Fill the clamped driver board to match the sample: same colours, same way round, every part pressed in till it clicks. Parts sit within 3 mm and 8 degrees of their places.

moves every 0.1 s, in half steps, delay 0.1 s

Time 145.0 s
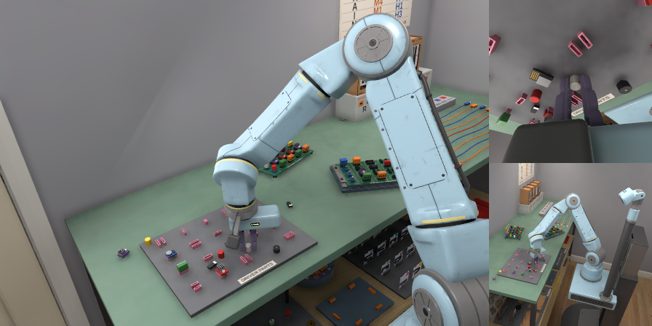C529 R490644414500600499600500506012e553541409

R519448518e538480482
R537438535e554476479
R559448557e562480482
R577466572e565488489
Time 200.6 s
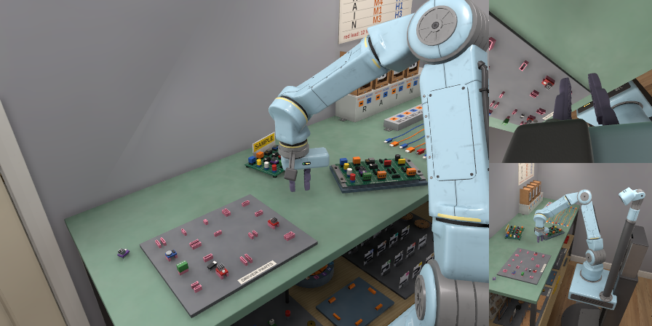C529 R519628443500600500600500508023e577535404

R418500411500468500500e457496492
R420500413500468500500e454500496
R420500413498468500500e449504499
R420502411498468500500e447506501
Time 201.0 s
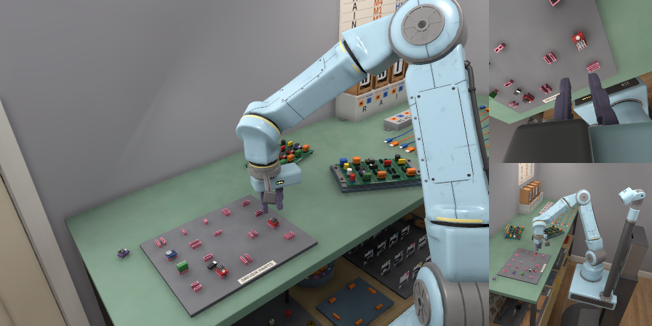C529 R501628423500600500595500532023e567534402

R422502413500468502500e442510504
R425506418500472502500e438514505
R432514425500480500500e436516505
R446518440500488500500
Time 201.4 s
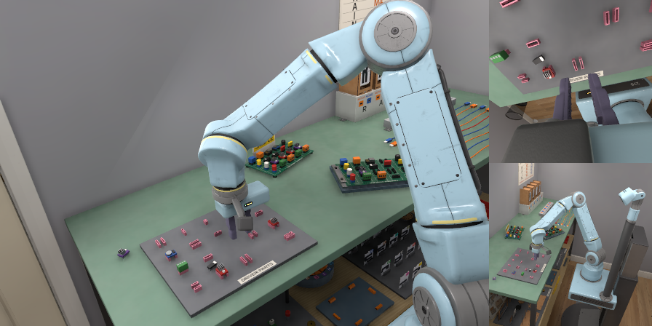C529 R484629404500600500585500553023e555536402

R469520466
R486516485500498502500
hold
R500502500500500500500
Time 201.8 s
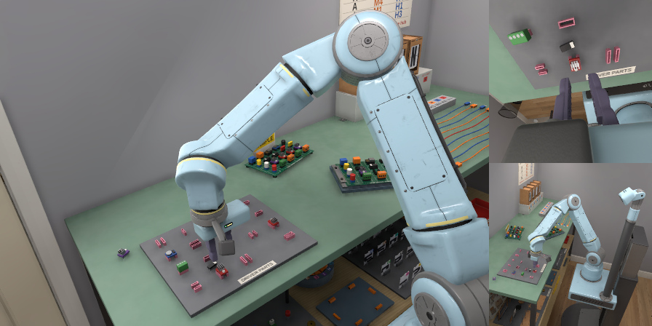C529 R476633395500600500581500558023e546539403

hold
R500500500
R500506500
R500520500
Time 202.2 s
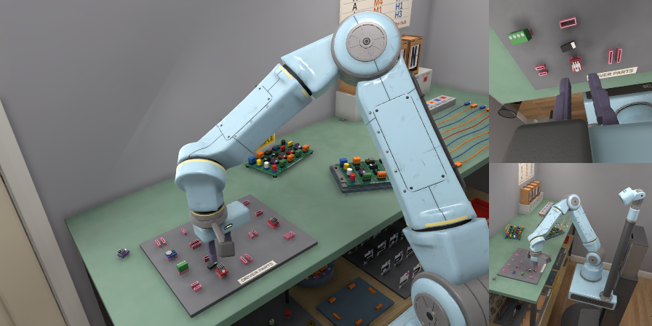C529 R476633395500600500581500558023e545539403

R500530502
R500532502
R500528500
R500522500
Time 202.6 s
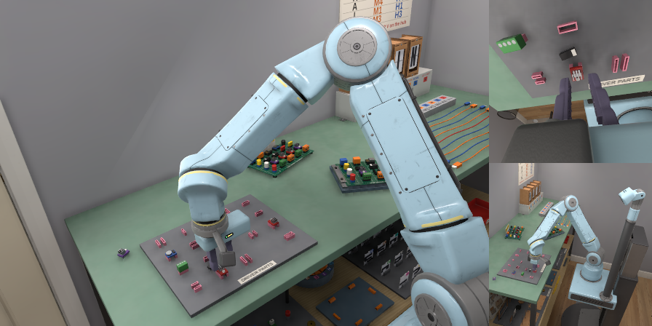C529 R476639395500600500581500558023e543541405

R502514500
R504508501
R504504501
R502502502
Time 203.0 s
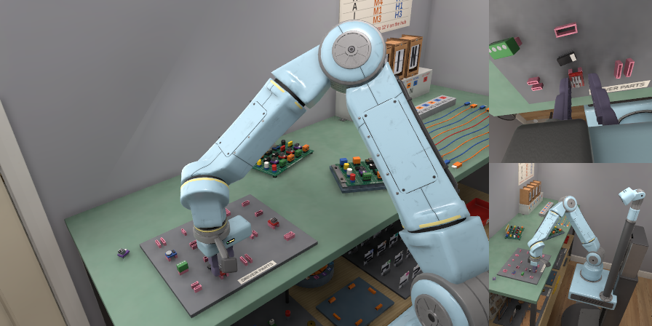C529 R476642395500600500581500558023e541542406

hold
R500500500498502500477
hold
R500500500500500500500
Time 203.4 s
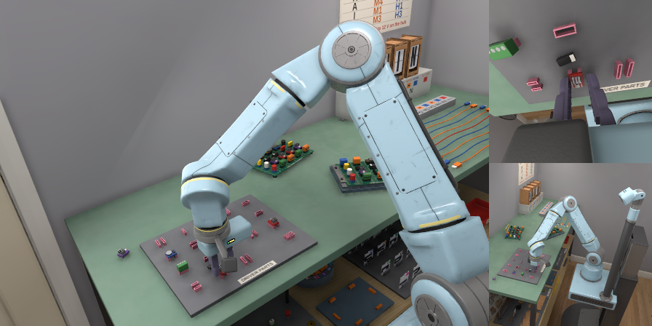C529 R477642395500600499582501557017e541542406

hold
hold
hold
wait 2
R502486500
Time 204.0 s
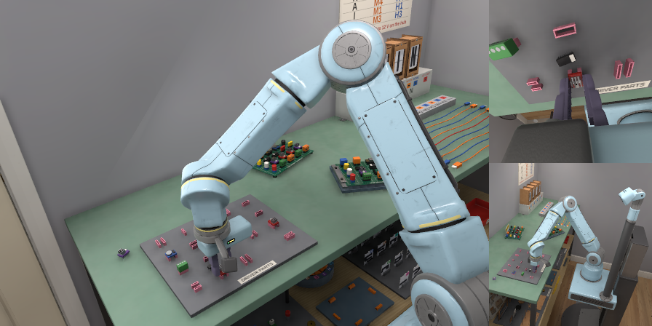C529 R477642395500600499582500558015e541542406

R505470505
R523454520500502500500e544480491
R544450536500504500500e565474489
R568460554500508500500e577472487
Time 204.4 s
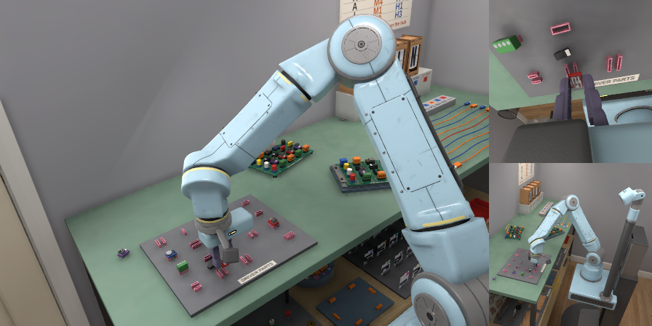C529 R479636397500600500582500557015e546540405

R580478567500510500500e577476487
R589490574500514500500e575482489
R592494575500516500500e571486490
R591498575500516498500e565492491
